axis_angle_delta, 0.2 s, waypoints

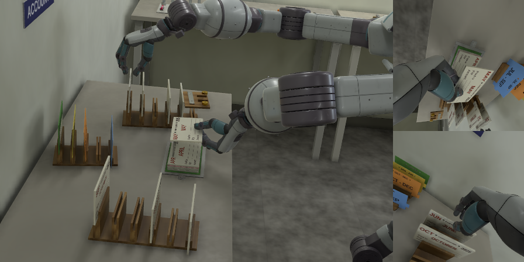R 965 -314 187, 22 4 -98, 97 11 22, 15, tips 21 40 153, 34 75 154, 9 75 154. L 714 -54 104, 80 -59 -11, 9 -6 99, 0, tips 21 -48 152, 30 -65 155, 6 -67 154. Base. Camera 710 1671 907, 1 -91 -42, -100 -5 8

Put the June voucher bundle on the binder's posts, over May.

right position: 0.0 -0.1 -1.1; rotation: -0.62 0.79 0.00 0.5; gripper: 1.5; thumb: 0.0 -0.1 0.0; index: 0.0 0.0 0.1; middle: 0.0 0.0 0.0
left position: 0.1 0.1 -0.6; rotation: -0.17 0.97 -0.18 2.8; thumb: 0.5 -3.4 -1.6; index: -0.1 2.5 -1.2; middle: 0.1 1.2 -0.6
base: 0.0 0.0 0.0
